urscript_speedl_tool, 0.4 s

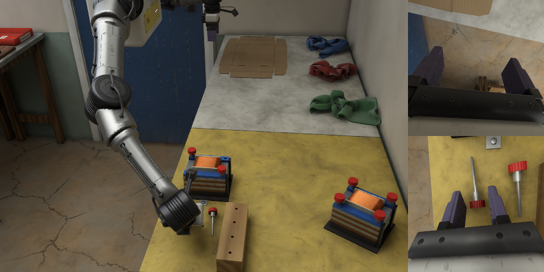R -77 762 794, 3 76 65, 100 0 -4, 37. L 16 614 1815, 0 100 0, -13 0 -99, 94. Base. Camera 793, -2 54 84, 100 4 0

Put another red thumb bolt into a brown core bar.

speedl(in_tool([-0.009, 0.001, 0.012, 0.00, 0.00, 0.00]), a=5) # right
rq_move(154) # right
speedl(in_tool([0.000, 0.000, 0.000, 0.00, 0.00, 0.00]), a=5) # left
rq_move(0) # left
set_base([0.000, 0.000, 0.000])
